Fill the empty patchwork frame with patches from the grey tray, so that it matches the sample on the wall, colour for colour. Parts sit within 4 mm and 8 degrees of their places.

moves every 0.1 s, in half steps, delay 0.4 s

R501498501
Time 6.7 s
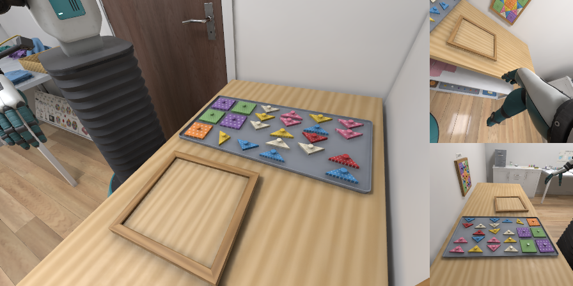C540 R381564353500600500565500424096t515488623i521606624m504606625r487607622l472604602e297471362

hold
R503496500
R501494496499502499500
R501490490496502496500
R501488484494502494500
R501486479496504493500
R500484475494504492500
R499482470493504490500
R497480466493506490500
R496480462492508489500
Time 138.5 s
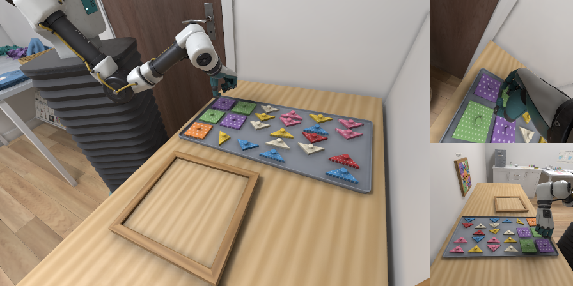C540 R498593428500600500557500582011t517529606i518565608m506544574r490540566l479539560e412567417

hold
hold
hold
R499494501
R499486501
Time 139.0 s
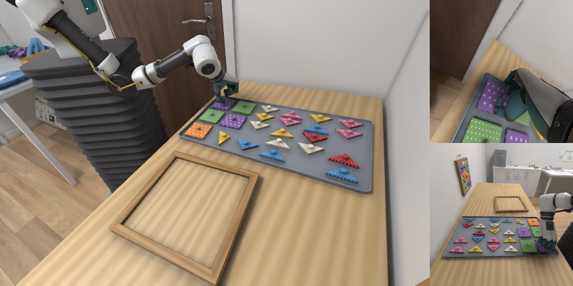C540 R499602435500600500557500582011t517529606i518565608m506544574r490540566l479539560e411567426

R499466501
R499444501
R499428496
R496426487
R493422465
R486424441
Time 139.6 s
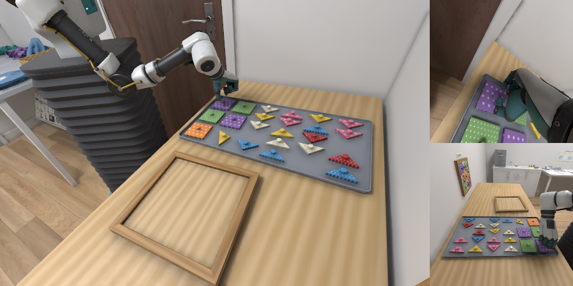C540 R499598435500600500557500582011t517529606i518565608m506544574r490540566l479539560e412567426

R480440415
R477464404
R476482397
R477492395
R475498393
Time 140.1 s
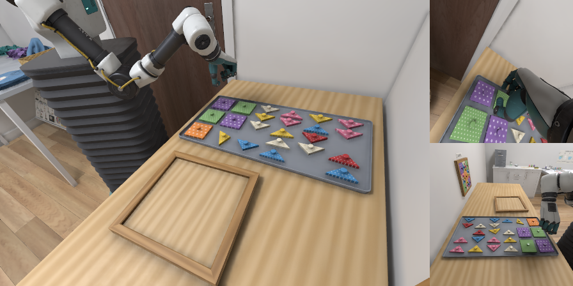C540 R498580426500600500557500582011t517529606i518565608m506544574r490540566l479539560e416565419

R475498393
R476496394
R476496394
R476498391
R475496393
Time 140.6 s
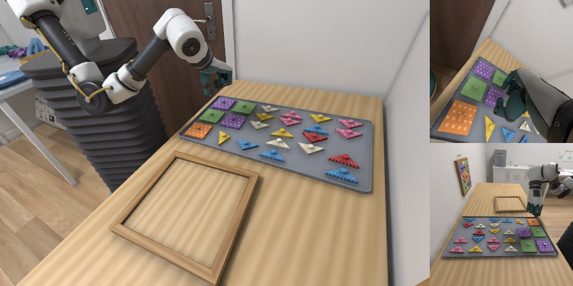C540 R492577399500600500557500582011t517529606i518565608m506544574r490540566l479539560e409562387

R476496394
R475496393
R476498394
R476496394
R480496407
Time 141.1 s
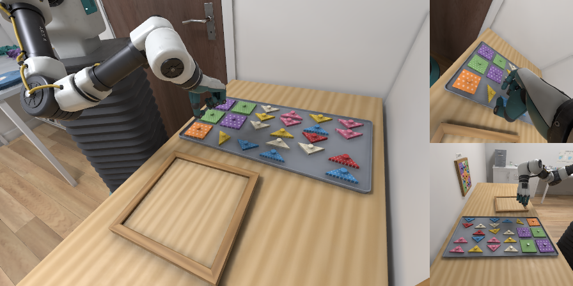C540 R486577372500600500557500582011t517529606i518565608m506544574r490540566l479539560e399548361

R482496419
R486496438
R489496458
R493496479
hold
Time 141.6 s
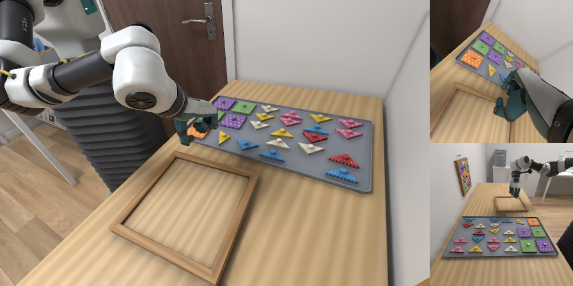C540 R481577346500600500557500582011t517529606i518565608m506544574r490540566l479539560e394534349

hold
hold
R504498530
R510498558
R516498586
R518498600
